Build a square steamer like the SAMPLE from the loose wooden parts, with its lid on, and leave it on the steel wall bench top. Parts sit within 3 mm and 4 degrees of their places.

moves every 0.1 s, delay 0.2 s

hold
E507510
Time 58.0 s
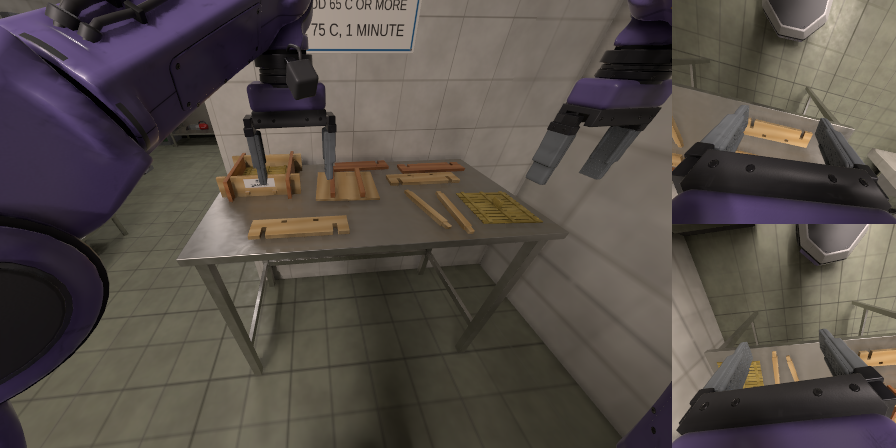C536 R589537333500600500402500482094e552507262 L483538334500600500402500482094e452521266 E490537

E522531
E537553
E542560
E532546
hold
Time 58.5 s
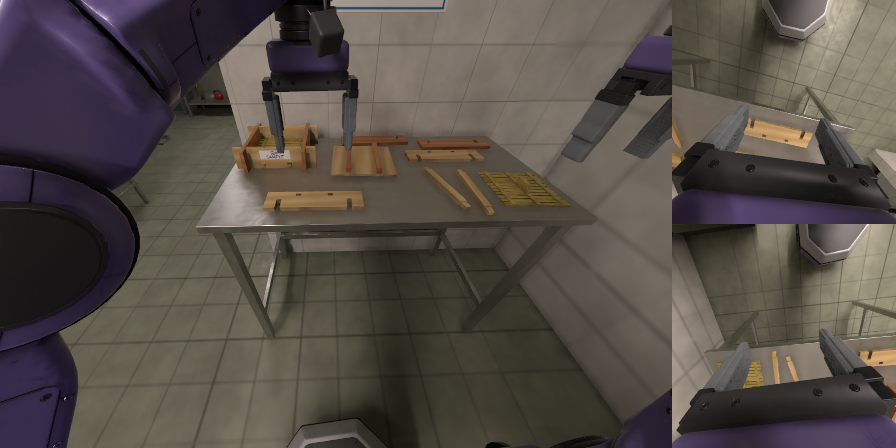C544 R599535325500600500400500491094e555504258 L493536337500600500400500491094e456518272 E495545

hold
hold
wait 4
R500498500 L500498500e500498500
R500493500e500493500 L500493500e500493500
R500487500e500487500 L500487500e500487500
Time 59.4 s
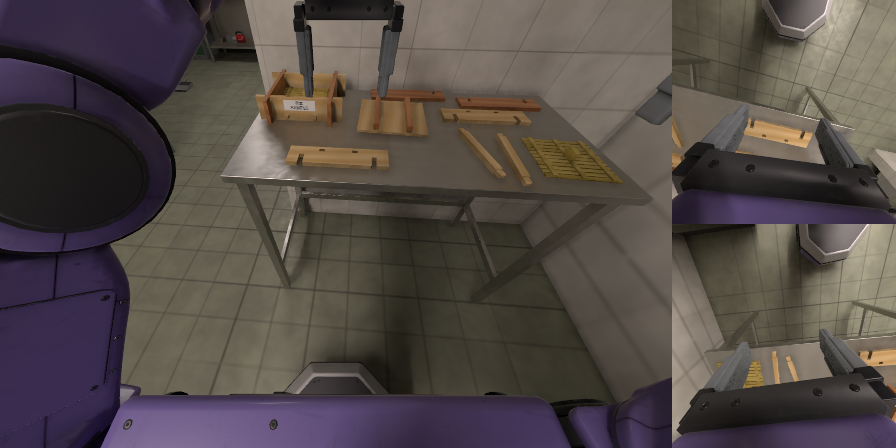C551 R607532318500600500400500500094e557501255 L502533339500600500400500500094e460516277 E500552

R500481500e500481500 L500481500e500481500
R500476500e500476500 L500475500e500477501
R500470500e501473500 L500470500e502476502
R499466500e502472500 L500466500e503477504
R499466500e502472500 L500467500e503477504
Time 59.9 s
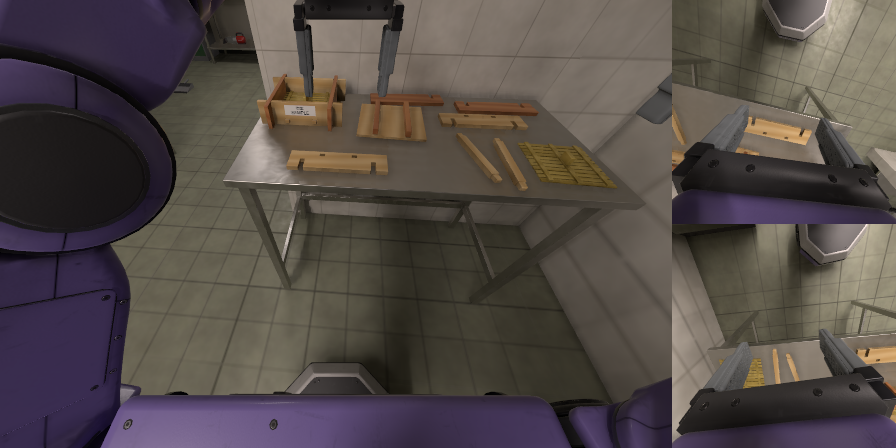C551 R607532318500600500400500500094e557501255 L502533339500600500400500500094e460516277 E500552

R500469500e501472500 L500469500e502475503
R500471499e500472500 L500472500e501473501
R500472500e500472500 L500472500e501473500
R500473500e500472500 L500473500e500472499
R500473500e500472500 L500472500e500472500
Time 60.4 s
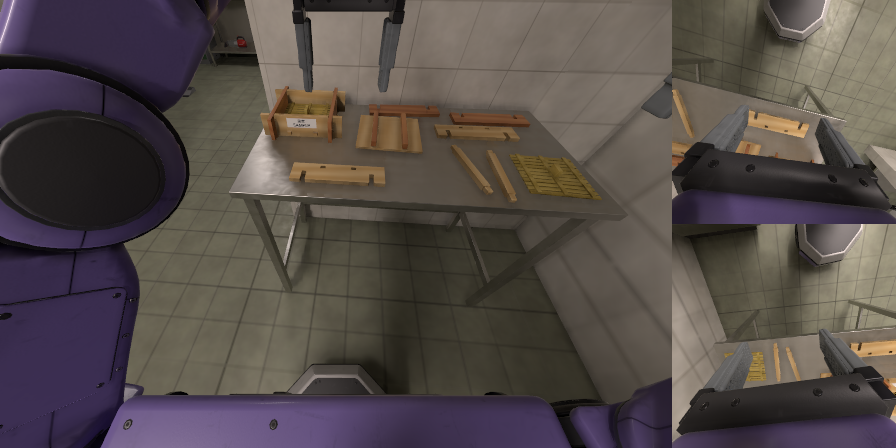C551 R607530318500600500400500500094e558501255 L502531339500600500400500500094e461517278 E500552

R500472500e500472500 L500472500e500472500
R500473500e499472500 L500472500e499471499
R500472500e499472500 L500472500e499471499
R500472500e500472500 L500472500e499471499
R500471499e500472500 L500472500e500472500
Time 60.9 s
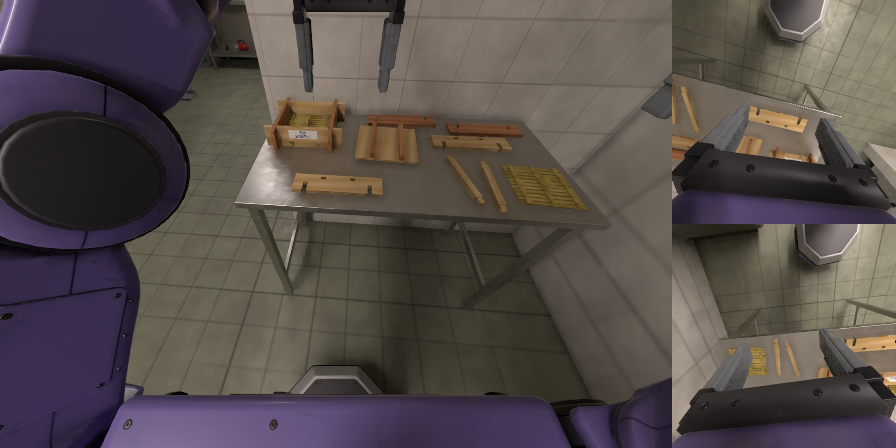C551 R607530318500600500400500500094e558501255 L502532339500600500400500500094e461517278 E500552

R500472499e500472499 L500472500e500472500
R500471500e500472500 L500471500e501473501
R499471500e500472500 L500471500e501473501
R499471500e500472500 L500471500e500472500
R500472500e500472500 L500472500e499471499
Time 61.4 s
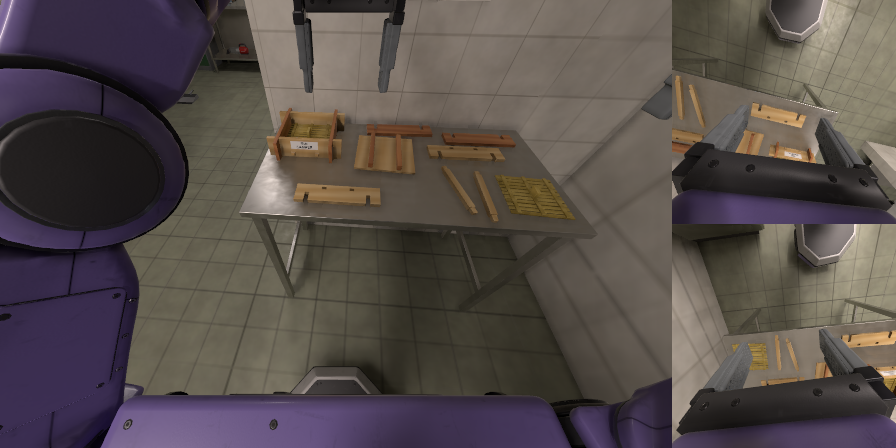C551 R607531318500600500400500500094e558501255 L502532339500600500400500500094e461517278 E500552

R500473500e500472500 L499472500e499471499
R500474500e500472500 L500473499e499471499
R500476500e498473500 L500476500e498469497
R500481500e497475500 L500481500e496470495
R500487500e497482500 L499487500e497478496
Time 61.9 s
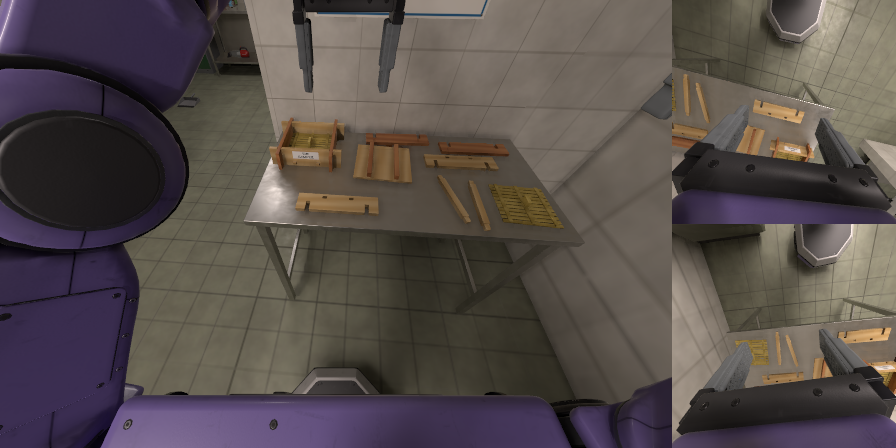C551 R607531318500600500400500500094e558501255 L502532339500600500400500500094e461517278 E500552

hold
hold
L500499500
R500499500
hold
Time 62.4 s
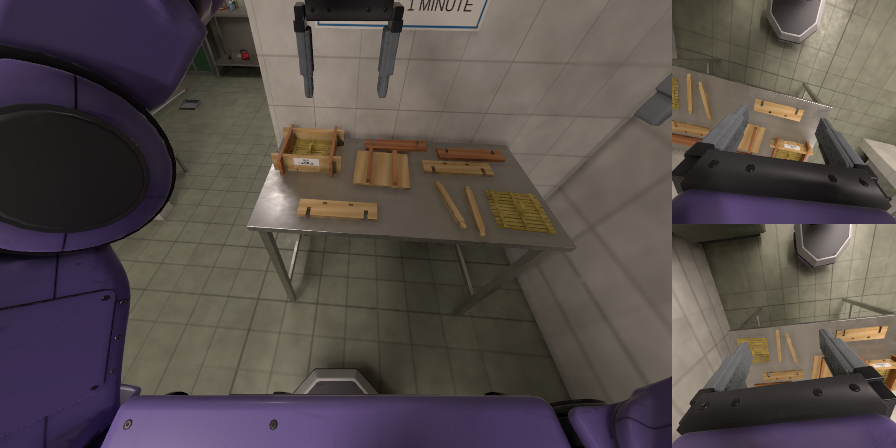C551 R607532318500600500400500500094e557501255 L502533339500600500400500500094e460516277 E500552

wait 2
R499502501499499500500
R497509505497497500500
R493519511494495500500e504502508
R489530517491492499500e506503511
R485540521488489499500e509504515
R481551524486485499500e510507520
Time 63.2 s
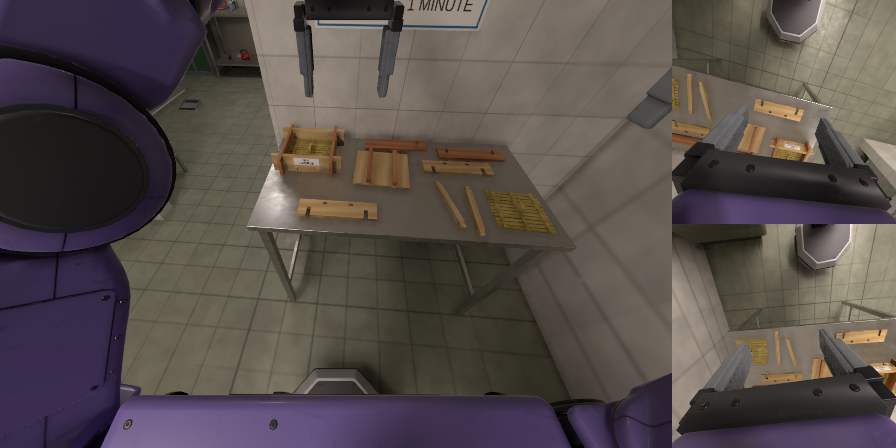C551 R606535319500600497400500497094e557502256 L502533339500600500400500500094e460516277 E500552

R476561525483481500500e512509525
R472570524481477500500e514512529
R467578522480473500500e517515532
R462584517480470501500e520519534
R458587512480467502500e522523536
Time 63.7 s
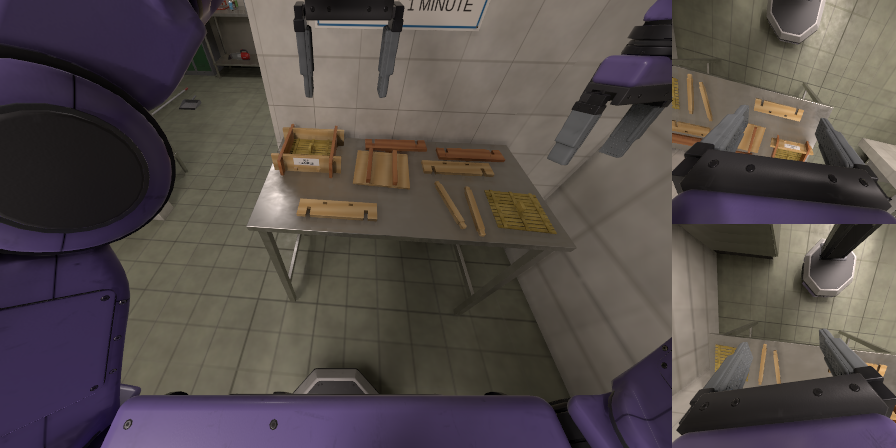C551 R598556329504597477403498476094e562505265 L502533339500600500400500500094e460516277 E500552

R454587507481464504500e525527537
R450584503484462506500e527530536
R446578501488460508500e528533534
R443571500492460511500e529535531
R440561500497461513500e529537527
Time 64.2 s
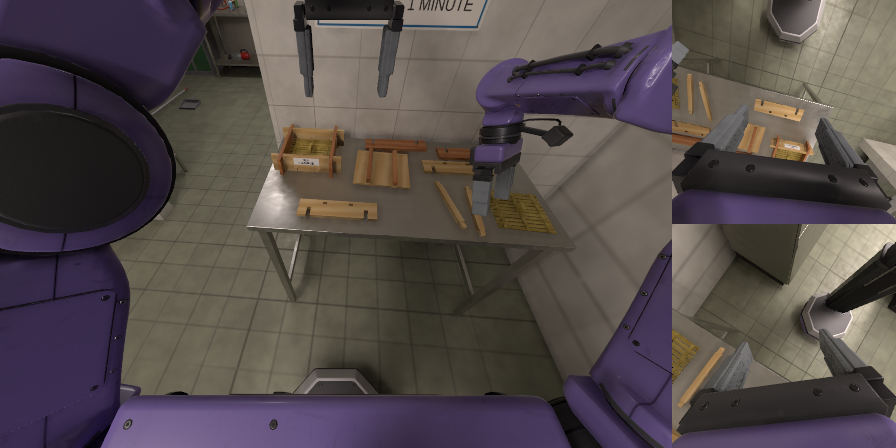C551 R581591334518587454425482437094e571514280 L502533339500600500400500500094e460516277 E500552

R438550501501463515500e529538523
R438539503506466517500e529537519
R440528506509470518500e528536515
R444518509512474519500e527535512
R449508512513477519500e526533508
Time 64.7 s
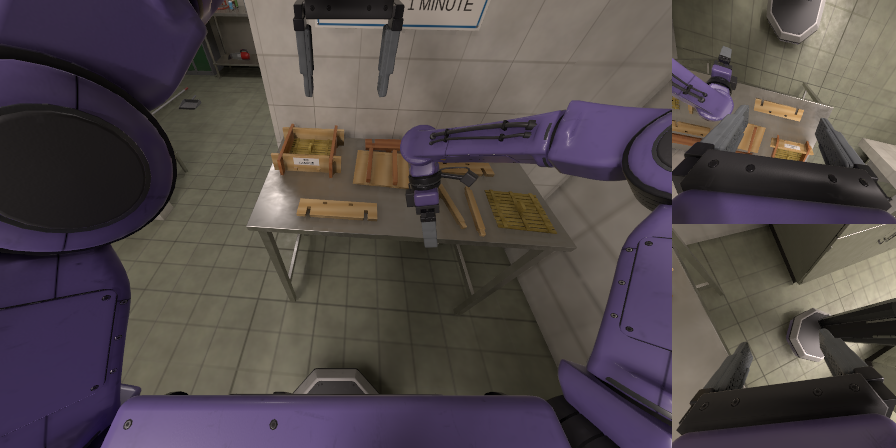C551 R557616334527589462473469409094e582529291 L502533339500600500400500500094e460516277 E500552

R455500514514481518500e524530505
R462495515514485516500e522527503
R469491514514489514500e519523501
R477490513512491512500e516519500
R483490511510494509500e513515499
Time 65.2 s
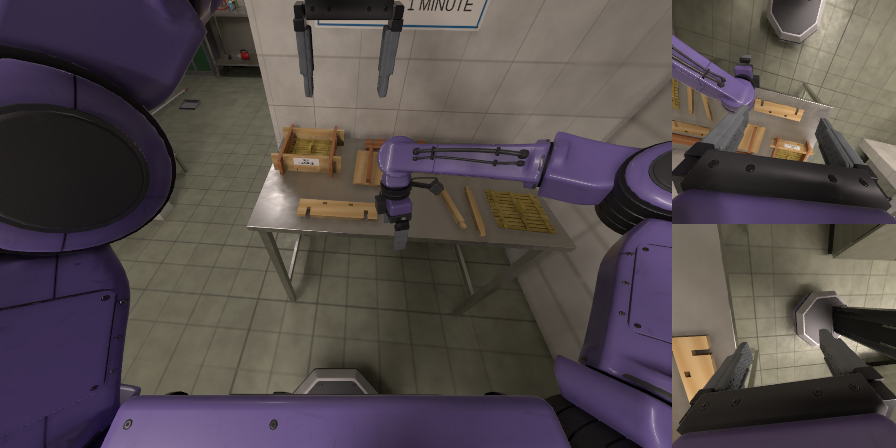C551 R536620339512598485510484402094e591543295 L502533339500600500400500500094e460516277 E500552

R489492508507496506500e509511499
R493495505504498504500
R497498502502499502500
hold
hold
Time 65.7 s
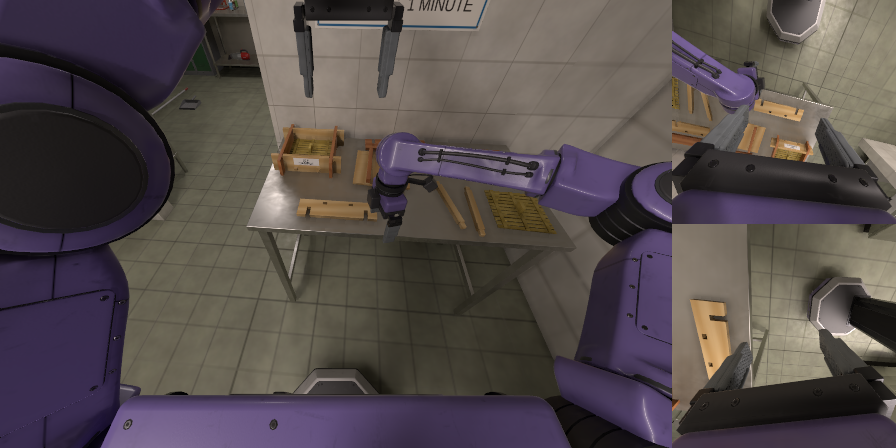C551 R529617343501600499520499402094e596549295 L502533339500600500400500500094e460516277 E500552

hold
hold
Le495501504
Le492502507
Le490503509
Le491504509
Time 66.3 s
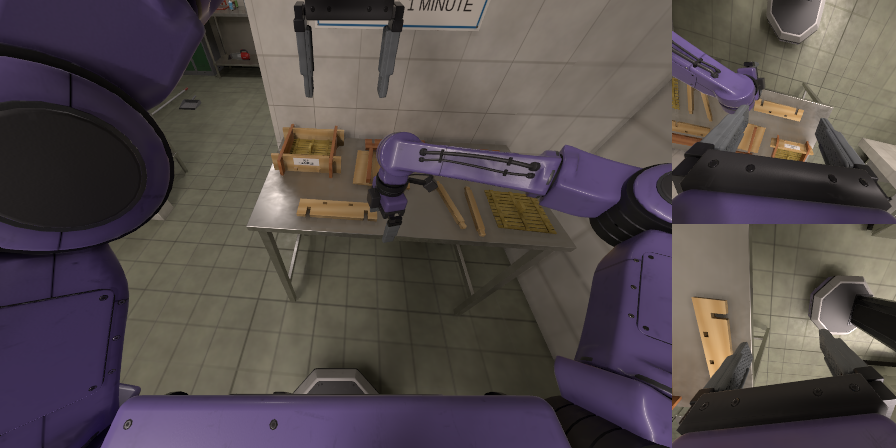C551 R529617343500600500521500402094e596549295 L502533339500600500400500500094e460516277 E500552

hold
hold
hold
hold
hold
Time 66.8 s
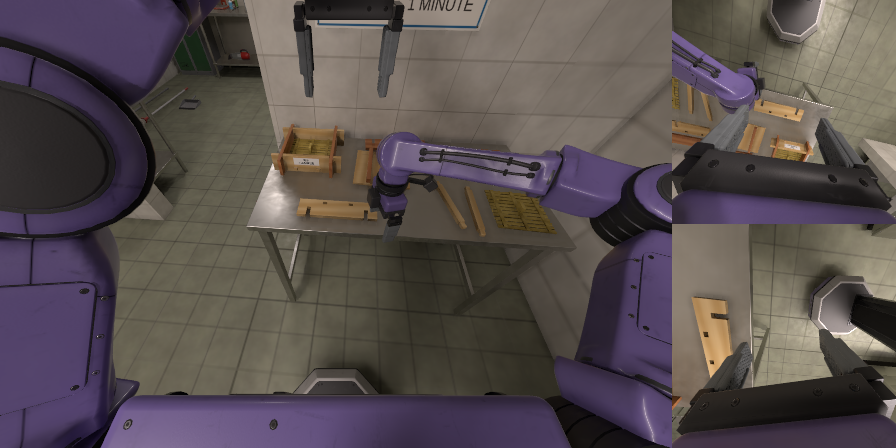C551 R529617343500600500521500402094e596549295 L502533339500600500400500500094e457517280 E500552

B503500497
B512500489
B527499475
B541499462
L503503508 B551498454
R502503505 L503503507 B557497448
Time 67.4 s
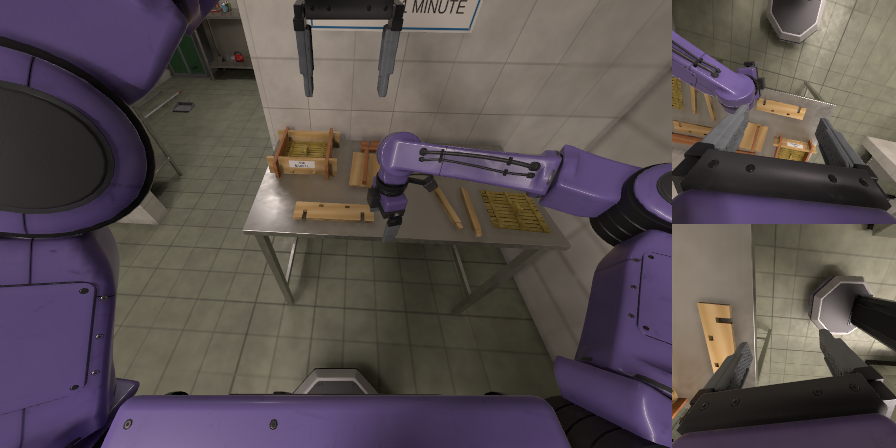C551 R529616344500600501521501402094e597549297 L502532339500600501400500500094e457517282 E500552

R502501501 B560497445
L502499498 B557497449
B549498456
B538499465
B525499478
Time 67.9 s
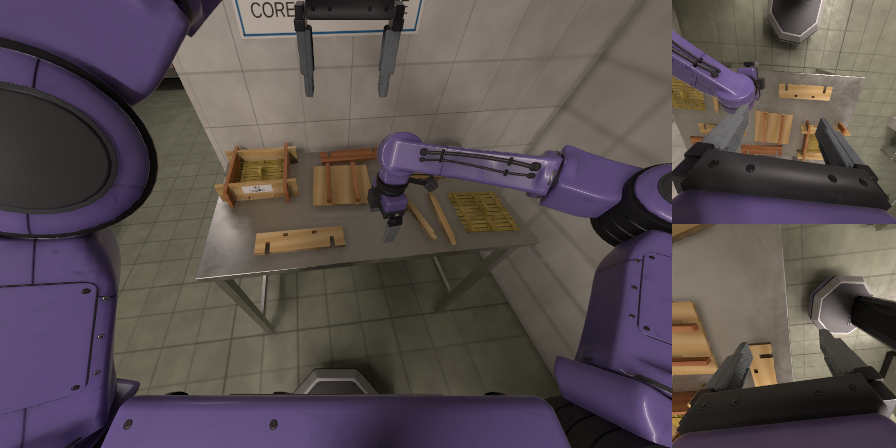C551 R529617343500600500521500402094e597549294 L502533339500600500400500500094e457517279 E500552

R498498497 L498498495
R497497496 L497498494
hold
L498498497
hold
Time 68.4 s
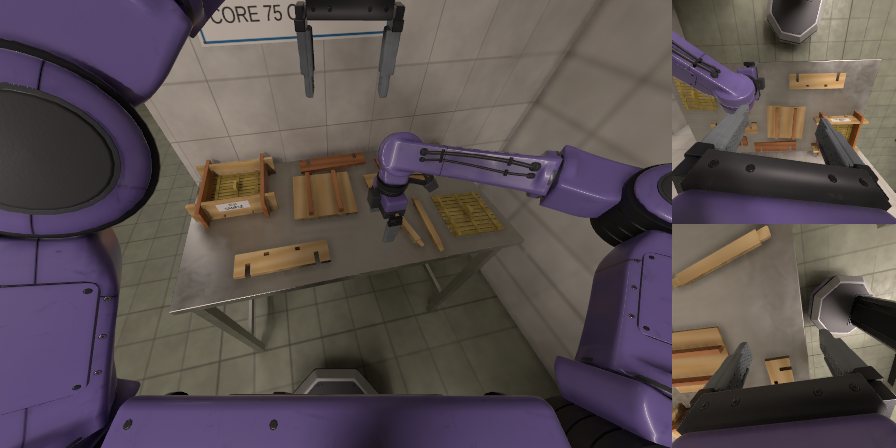C551 R529617343500600499521500402094e596549294 L502533339500600500400500500094e457517279 E500552

hold
hold
hold
hold
hold
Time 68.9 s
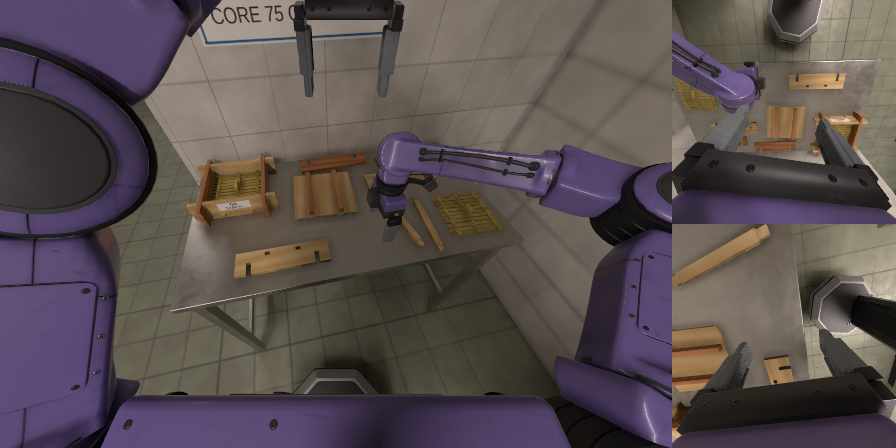C551 R529617343500600500521500402094e596549294 L502533339500600500400500500094e456517279 E500552

hold
R499501501 L499501501500501500495
R489506500 L492507498500504500500
R477511500 L481514495500509500487
R460519500 L468524491500515500500
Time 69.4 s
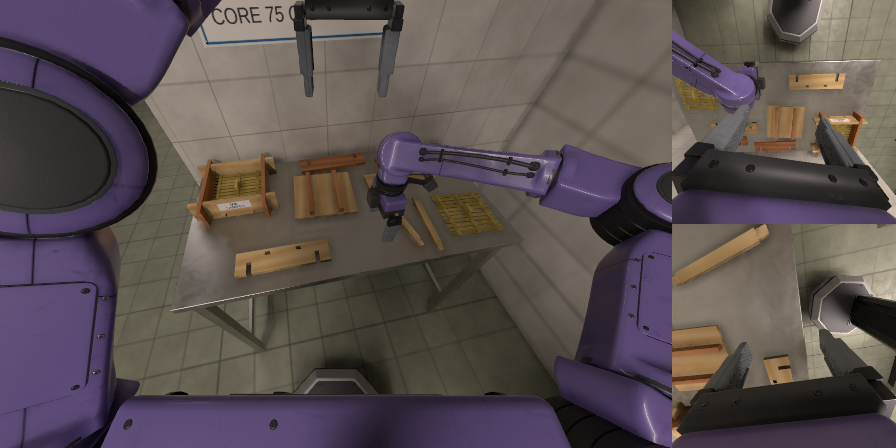C551 R529617343500600500521500402094e596549295 L502533339500600500400500500092e457517280 E500552

R447525500e459510522 L457532489500520499490
R439530501e452514523 L451537488500523499500
R436532501e447518522 L449539488500525500490
R436532500e443519519 L450539487500525500500
R436532500e442522515 L451540486500525500491
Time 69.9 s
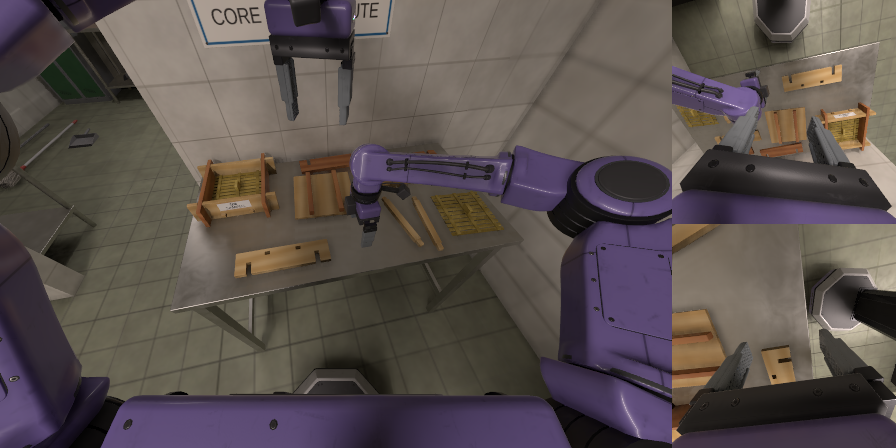C551 R513624344500600499521499402094e584551302 L490543336500600500402500521069e436510275 E500552

R436532500e441523510 L450540486500525500500
R435532500e438526506 L450540486500525500500
R435532500e436529501 L449540487499525500500
R439532500 L450540487499525501500
R454533500 L450540487499525501500
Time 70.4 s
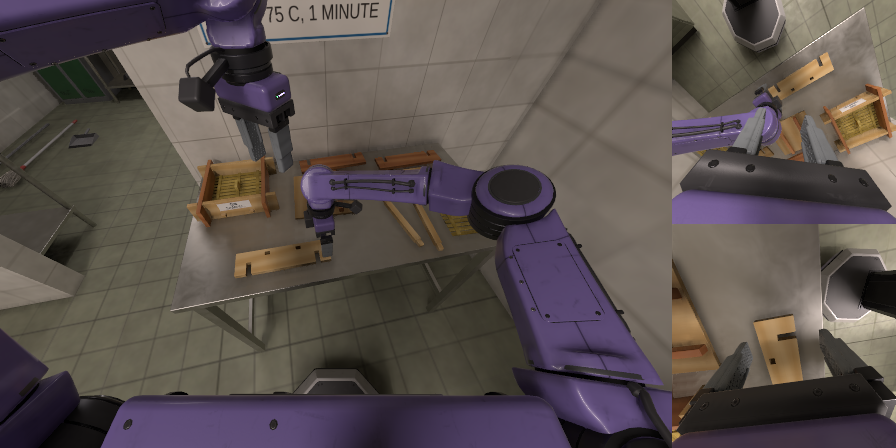C551 R487638344501600499521499402094e559560308 L469560331501600501416500554050e409515273 E500552

R472531500 L451540487500525501500e450539489
R487522500 L451539487500525501500e452543487
L451540487500524501500
R499504501 L450539487500524500500
L450540487500524500500
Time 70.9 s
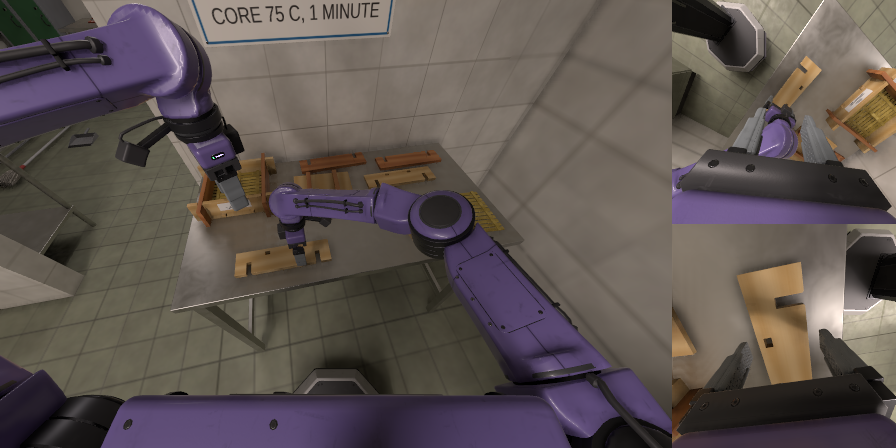C551 R470650344500600499521499402094e541571306 L448576326500600500440500580050e387530269 E500552

L450540487500525501500
L450540487499525501500
L450540487499525501500
L451539488499524501500
L458533489500520501500
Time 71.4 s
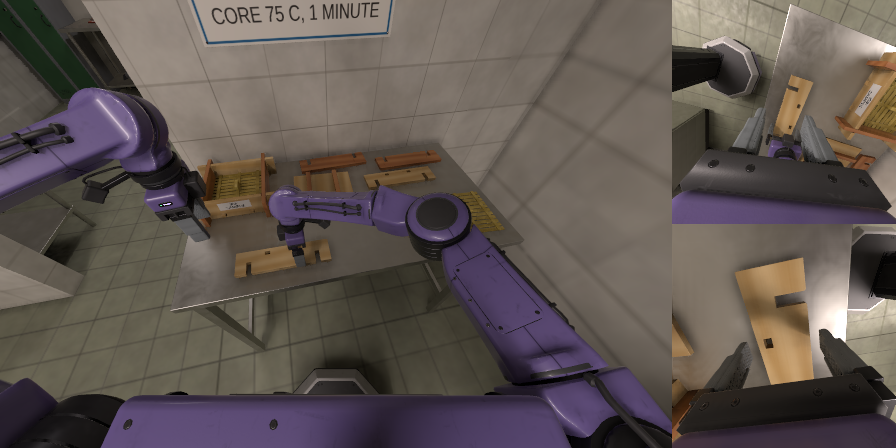C551 R470651344500600500521500402094e540571306 L428592321501600501472500596050e372549259 E500552

L467526491500516501500
L480516495
hold
hold
L499500500
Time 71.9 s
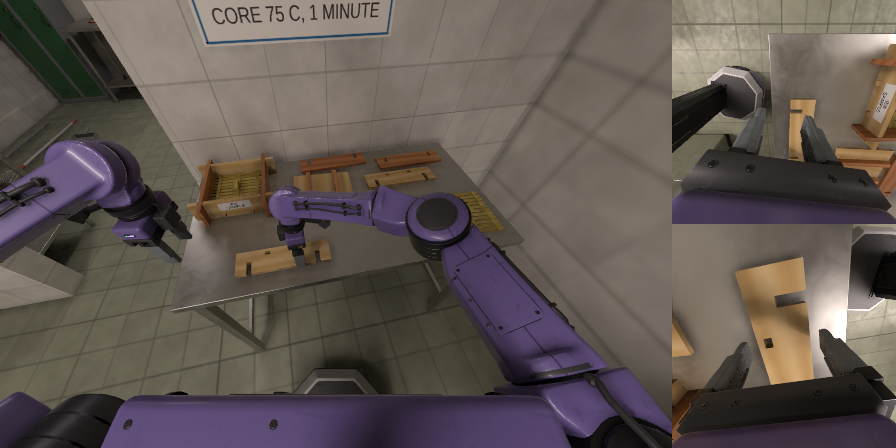C551 R470651344500600500521500402094e541571306 L412605316501600500499500600050e366565248 E500552

hold
L500500499500500500500
R500504499 L500500500
R501510500500501500500
R501517500
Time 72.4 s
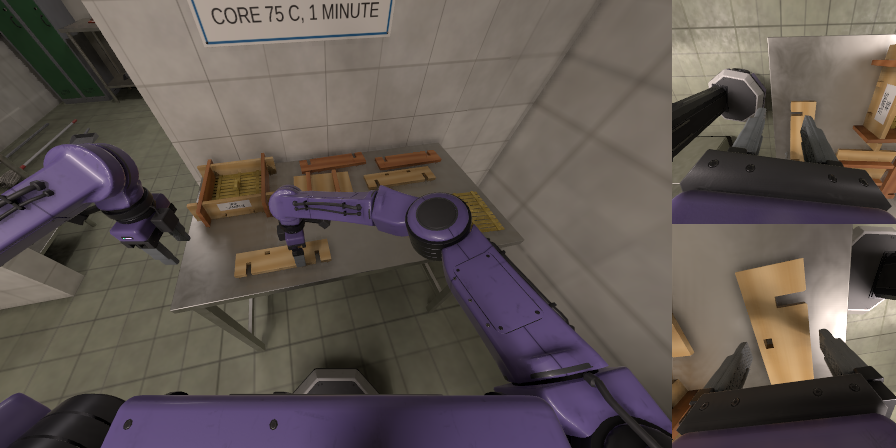C551 R470651344500600500521500402094e540571306 L411606316500600500500500600050e365566247 E500552

R501520501
R500518501
hold
hold
hold
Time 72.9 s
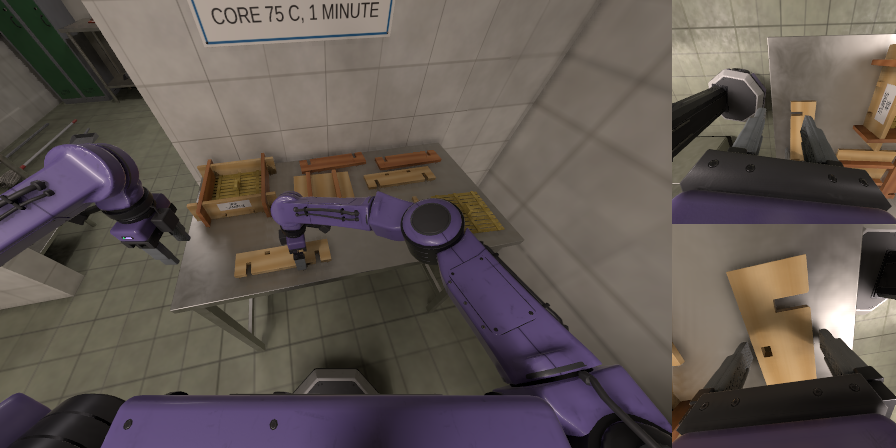C551 R470657344500600500520500402094e539574306 L411606316500600500500500600050e365566247 E500552

R501500500501500500460
R501500500501500500460
R500500500500500500460
R500500500500500500490
R500495500500500500490
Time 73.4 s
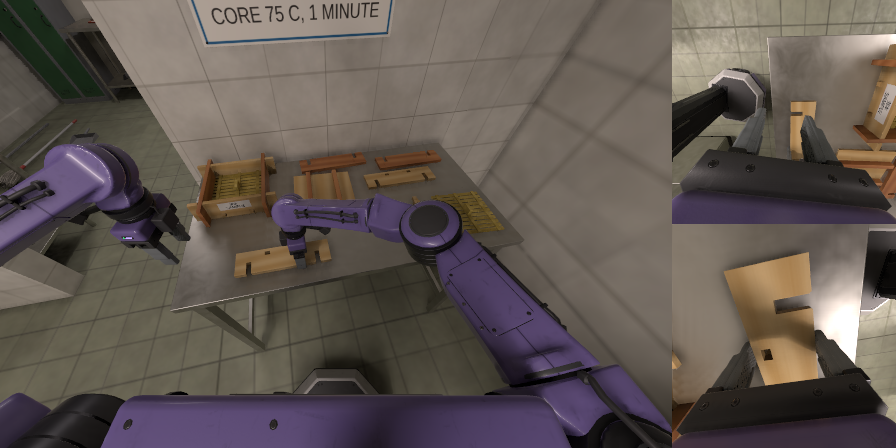C551 R470659344500600500520500402079e539575306 L411606316500600500500500600050e365566247 E500552

R500487500500500500490
R500476500e508488501
R500464499e509482502
R501460500e509480502
R501464500
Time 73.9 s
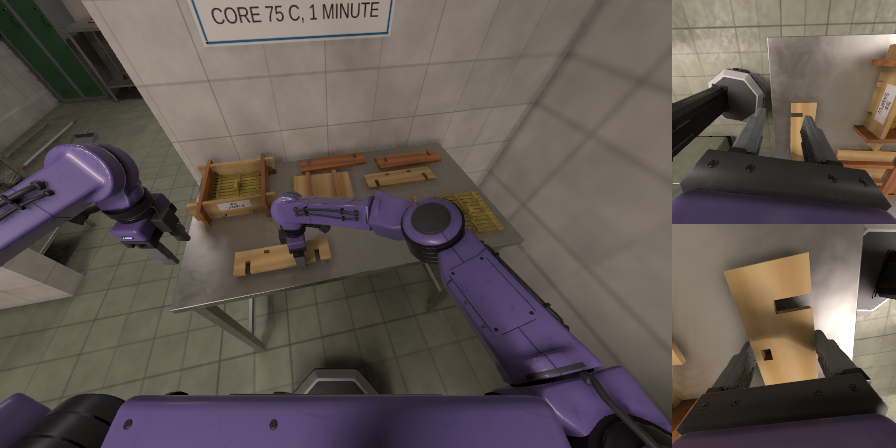C551 R470655344500600500520500402080e540573306 L411606316500600500500500600050e366566247 E500552

R500474500
hold
hold
hold
hold
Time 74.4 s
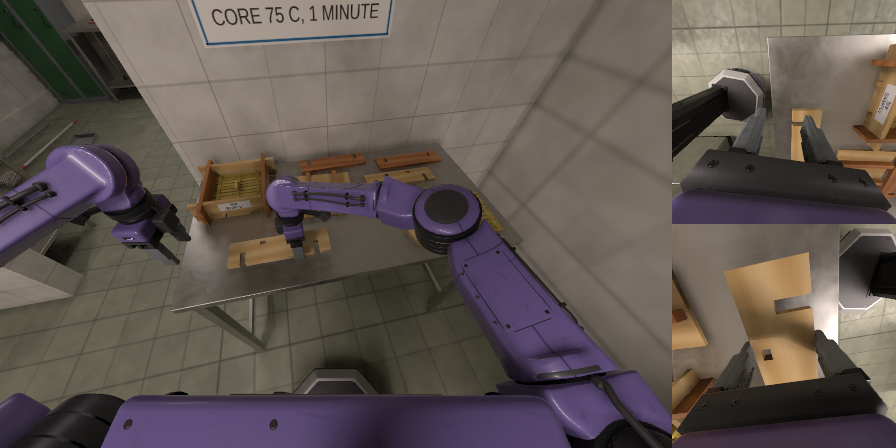C551 R470644344500600500520500402080e542567306 L411607316500600500500500600050e365566247 E500552

R503497497499504501500 L507499501502504499500
R505495493497508501500 L514499502504509498500
R509492489494513502500 L524499504507514497500
R511491486492517502500 L531499505509518497500
R513490484490520503500 L536499506510521496500
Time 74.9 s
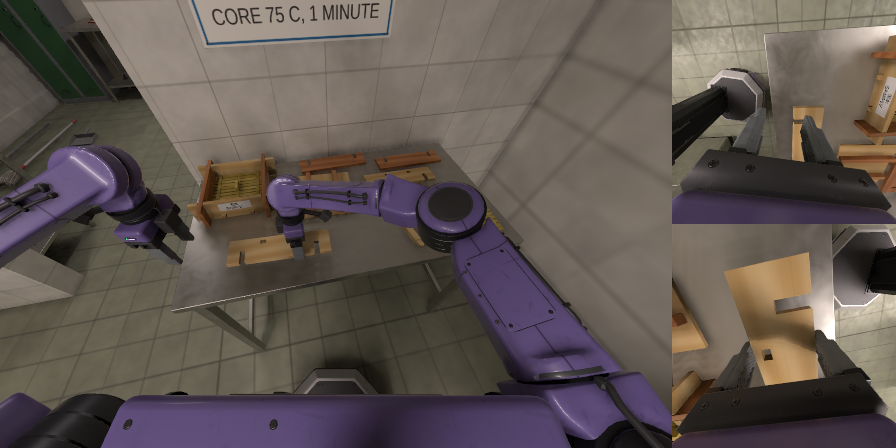C551 R471642343500600499515499401080e543566307 L413606317501600502505498600050e366566247 E500552

R514489483489521503500 L538499507511522496500
R514488483489522503500e523493503 L538499507511523495500
R514489483489522502500e524494502 L538499507511523495500
R513489483490522502500 L539499506511523495500
R513488483490522502500 L539499506511522495500
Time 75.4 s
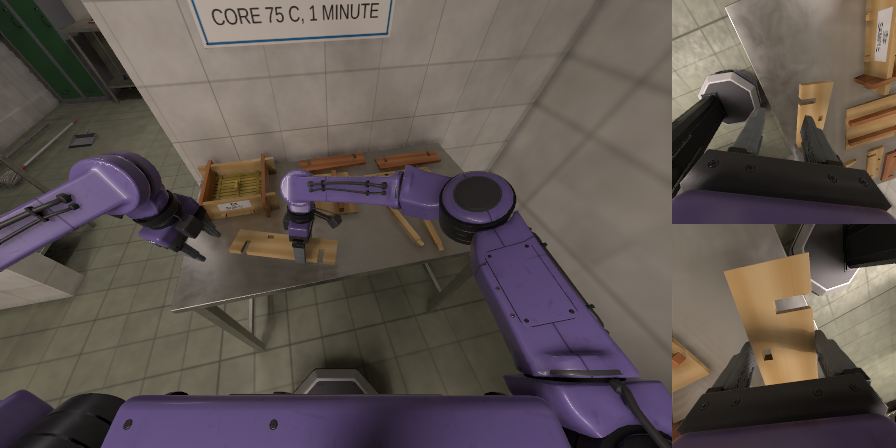C551 R476638337494599486486485402080e551562308 L428606320509598515534483593050e366563250 E500552

R513488483490522503500 L539499505511522495500
R513488483489521503500 L539498506511522494500
R513488483489521503500 L540498505510523493500e503498511
R512489483490521503500 L540498505509523492500
R512488484491522504500 L540498504508523491500
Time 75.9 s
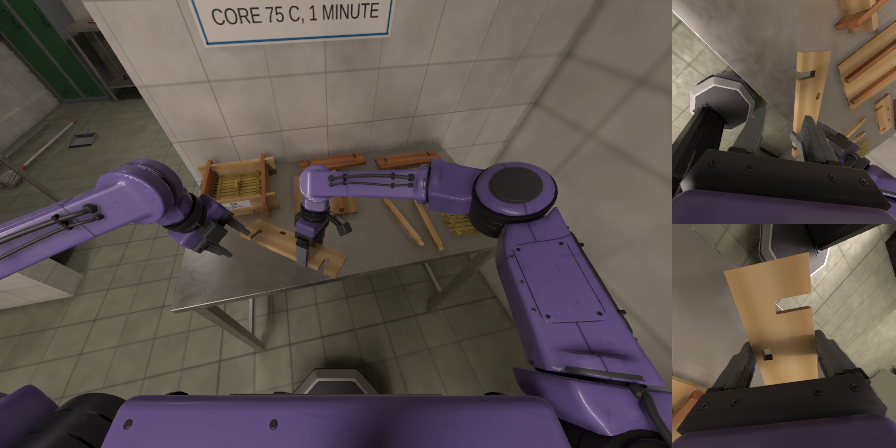C551 R481633330484596476458471414080e561558308 L443606322522594524559467574050e367560254 E500552

R511488484492522505500e535495494 L540498504507523490500
R511487485493522507500 L540498504506522489500
R511488485493521508500 L540498503505522488500
R512488486494521509500 L540498503505522488500
R511488486495521510500 L540498503505523488500
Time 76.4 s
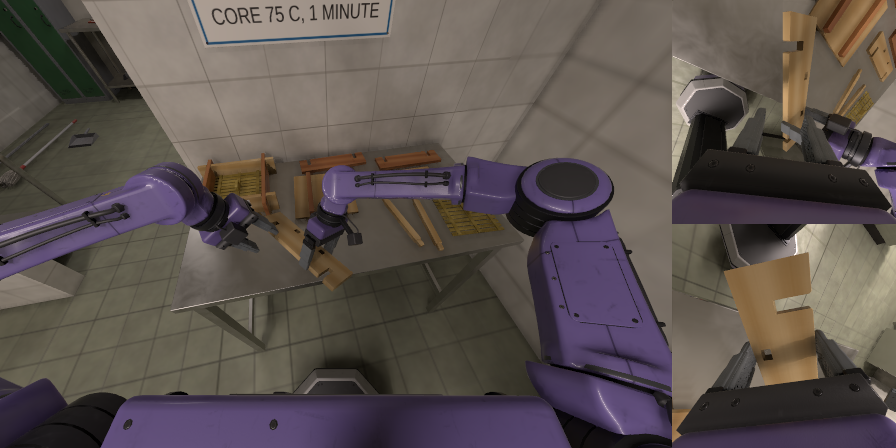C551 R486629323469591472436459435080e574555306 L460605324542588523574453548050e370558260 E500552

R511487486496521510500 L540498502505523488500
R512488487496521509500 L540497502505523488500
R512488487495521509500 L539497502505522489500
R512488487495522509500e535497479 L537497502504521489500
R511488487495522510500 L532498502504518490500
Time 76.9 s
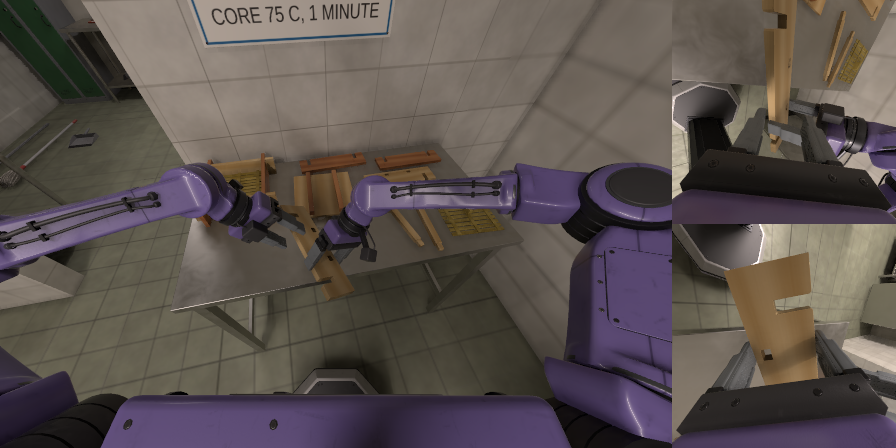C551 R490624318450584479426446460080e590552299 L476605325561579512576438520050e374557269 E500552

R511487487496521510500 L526498501503515492500
R512487488496521509500 L516499500502509495500
R512488488496520509500
R510490489496517508500
R507492491497513506500
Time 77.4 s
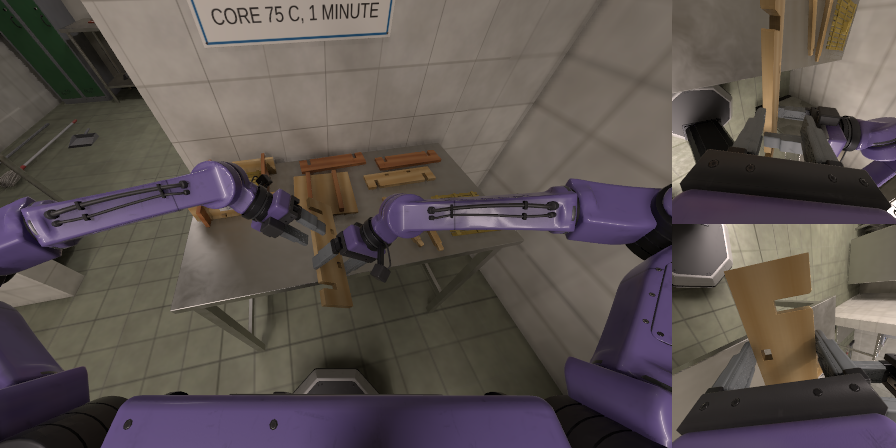C551 R495619313435575492426434487080e604550290 L487604325570571500571430501050e379558278 E500552

R504494495498508503500
R502497498
hold
hold
hold
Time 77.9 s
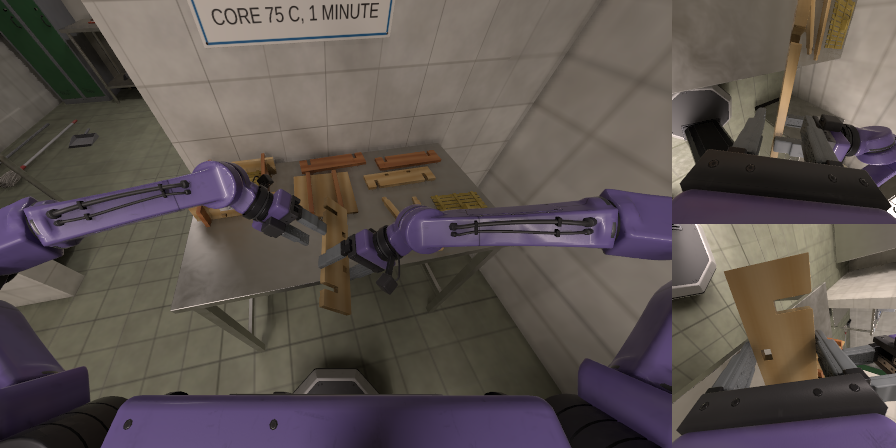C551 R498616310429571499429429500080e610547283 L487604325571571500571429500050e379558278 E500552

L508508500e503505506
R500500500501500501500 L516518500499500500500
R500500500 L524527500
L528530500
L529528499
L525525499
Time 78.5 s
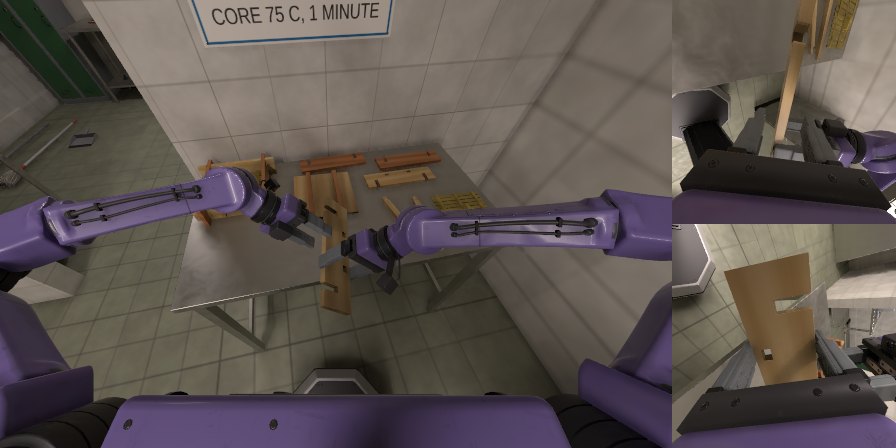C551 R498616310429570500430429500080e611548283 L491608325571571499571429501050e382560282 E500552

L517516499
hold
hold
L500501500500500500460
L500500500500500500460
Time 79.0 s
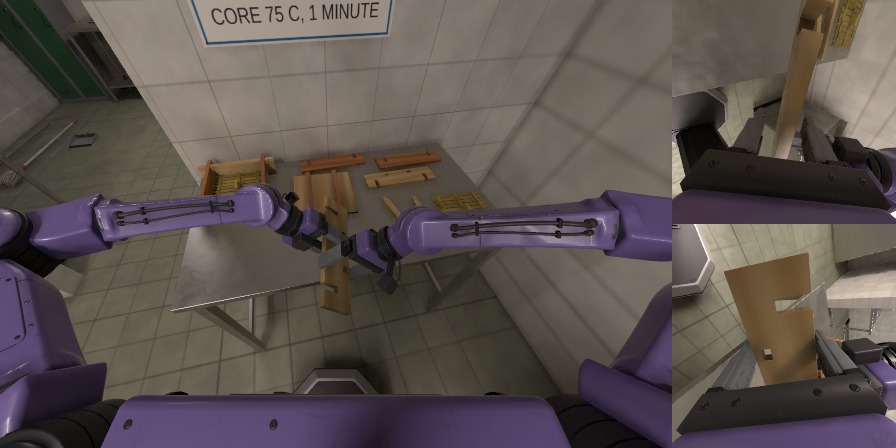C551 R498616310429570500430429500080e610548283 L500617325571571499571429501050e388561289 E500552

L500500500500500500461
hold
hold
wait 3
R500499500500500500514
hold
